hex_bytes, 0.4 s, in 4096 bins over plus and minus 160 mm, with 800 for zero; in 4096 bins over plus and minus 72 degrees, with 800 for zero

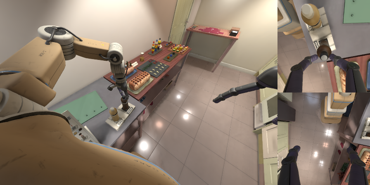R 323 243 148, 0 100 0, -87 0 50, 126, tips 0 -74 146, 0 74 147. L -105 500 412, 0 100 0, -65 0 76, 31, tips 0 24 146, 0 -24 147. Base. Head 30 48. Camera 682, 0 75 67, 100 0 0

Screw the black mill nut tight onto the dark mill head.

80080080080080080000080080080080080080080280B8047FF80025DC20800800800800800800800800800800800
